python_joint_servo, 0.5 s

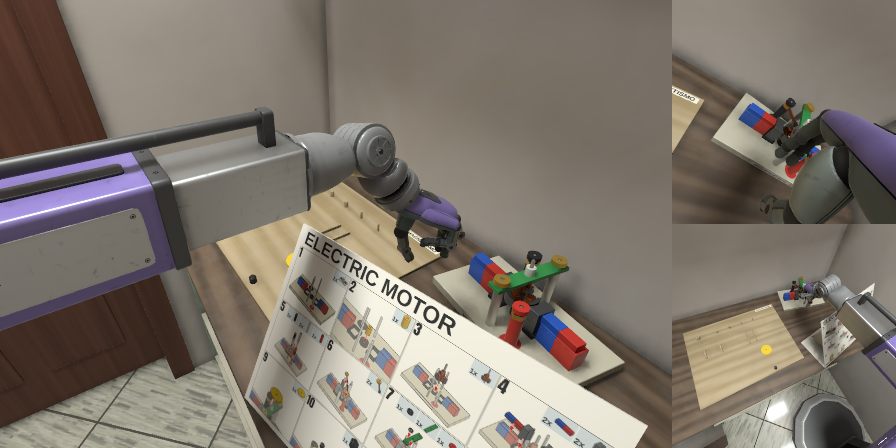R joints -4 88 121 -16 -53 25, 763 17 175, 1 -2 -100, 96 -28 2, 42, tips 15 19 122, 24 76 123, 6 77 123, -8 32 78, -18 32 70. Torso joints 696. Base. Camera 387 -352 584, 41 72 -57, 86 -51 -3
arm.servo_j([-0.063, 1.536, 0.121, -0.285, -0.928, 0.442])
arm.gripper.move(0.042)
arm.move_thumb(0.015, 0.019, 0.122)
arm.move_index(0.024, 0.076, 0.123)
arm.move_middle(0.006, 0.077, 0.123)
arm.move_ring(-0.008, 0.032, 0.078)
arm.move_little(-0.018, 0.032, 0.070)
torso.move(0.696)
base.move(0.000, 0.000, 0.000)

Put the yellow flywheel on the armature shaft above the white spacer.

arm.servo_j([-0.157, 1.502, 0.102, 0.204, -0.878, -0.343])
arm.move_ring(-0.008, 0.031, 0.078)
